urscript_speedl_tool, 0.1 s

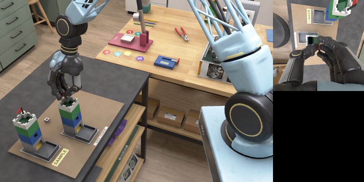R -280 746 840, -21 96 -16, -91 -14 39, 1, tips 0 -11 176, 30 4 177, 0 13 179, -30 6 177. Camera 965, 0 66 75, 100 0 0

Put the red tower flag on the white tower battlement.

speedl(in_tool([0.000, 0.000, 0.000, 0.00, 0.00, 0.00]), a=5)
rq_move(246)
set_thumb([0.000, -0.024, -0.005])
set_index([0.000, 0.032, 0.000])
set_middle([0.000, 0.023, -0.005])
set_ring([0.000, 0.024, 0.000])
